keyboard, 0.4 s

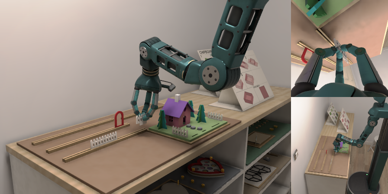R -12 303 986, -19 96 -21, -19 -25 -95, 0, tips 0 -7 152, 10 6 152, -6 3 151. Base. Camera 1193, 0 23 97, 100 1 0

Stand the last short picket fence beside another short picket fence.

> d94 r11 s8 i2 l3 z6
